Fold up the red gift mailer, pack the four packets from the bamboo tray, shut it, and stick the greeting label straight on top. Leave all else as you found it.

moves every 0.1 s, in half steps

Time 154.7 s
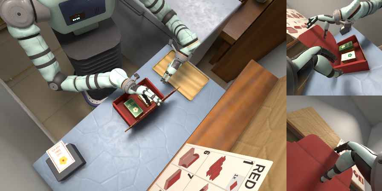C569 R529667302571534438526406477080t512489603i518588605m503590605e419690335 L545690346474596489534520592030t513482604i518440605m504438605e552682437

R507518490 L514484507495468520500i500499500
R491516505i500501500 L514484507497468521500e485516517
R481516516t501500500 L514484509498470519500e485516517
R477514525i500495502 L514484507498470519500e487514518
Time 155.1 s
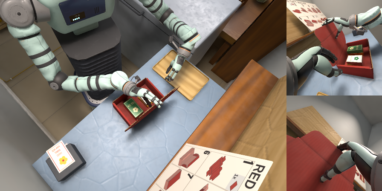C569 R528670303571534438525406477080t512489603i518597601m503590605e418691336 L549687348463591479507525596030t512482605i518439605m504439605e549685442

R474514527i499491504 L514484507498468519500
R474516527499500502500i499487505 L514486507498468519500
R474520527i499484507 L514484507496468518500
R475526524i500481507 L515486505496468518500
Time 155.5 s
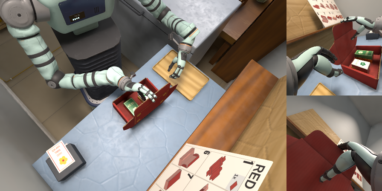C569 R523671309571534438525406478080t513489603i518601599m503592605e413695340 L552683349457584467479527594030t512482605i518439605m504439605e546687447

R477530520i500478508 L515486505498468519500
R480538519i500475509m500496501e476512513 L513488504497468521500e478516509
R481544516i499473509m500495501 L513488502497468521500e475518506
R481538513i499477506m500498500 L511488501498468519500
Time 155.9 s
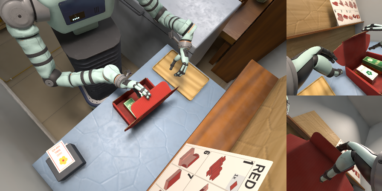C569 R518678314571534438525406478080t513489603i518586605m503589605e407698343 L555681350454576454453523585030t512482605i518439605m504439605e542690449

R478536514 L510490503496468518500
R484538510i499491502m500501500 L507490503496468518500
R488536506i499494501 L510492498498470519500
R470516512i499495501 L519496484498470517500
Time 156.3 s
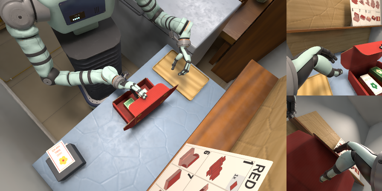C569 R515686317571534438526406478080t513489603i518581607m503589605e404700346 L558679350456568441431517570030t512482605i518439605m504439605e538693449

R453492520i499496500 L523500475497470516500e480518464
R463488513i499499500 L513500482497482510500
R484494506i499501499
Ri499503499
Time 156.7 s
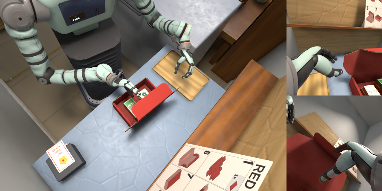C569 R509685319571535438526406477080t513489603i517580607m503590605e397701348 L562680346460564435421511560031t512482605i518439605m504439605e535696445

Ri500508498 L499496502
Ri501508498
R489494499503500499500t499510501i501495500m500495500 L502500492500492504500
R473488496508500497500t499515501i501487500m500489500 L513508473499480511500
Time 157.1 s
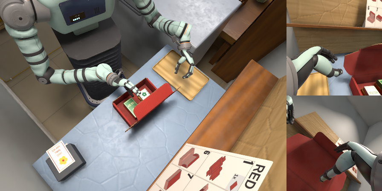C569 R508684319571535439526406477080t513491604i518586605m503589605e397701348 L563680345460563434419510558031t512482605i518439605m504439605e535696444

R465486485517500497500t499515501i500486500m500488500 L519514460497472516500
R465488472526500497500t500513500i500489500m500488500e474496494 L521516457498468519500
R466488464533500496500t500513500i500488500m500488500 L516512466498474514500
R466488459535498497500t500512500i500489500m500488500 L505504485
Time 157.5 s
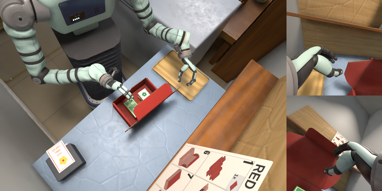C569 R501682314572544446524412460049t513509604i518569605m503573605e391701347 L568683336467557425408500540031t512482605i518439605m504439605e530699434

R465488457535498497500t500506500i500495500m500488500 L499500497
R465486457535500497500t500503500i500497500m500495500
R466488455535500497500t500502500m500495500
R466490455536500495500t501506499i500495499m500499499e478482467
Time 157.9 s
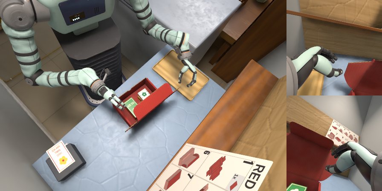C569 R494681304574555461522425437034t513516605i518562605m503563605e386698343 L568683336468557424408500539031t512482605i518439605m504439605e529699433

R466488455536500495500t500501500i500499500m500498500
R466488455535500497500t500504500i500497500m500498500
R467488458535498497500t500499500i500502500m500499500
R467490458535498497500t500499500i500501500
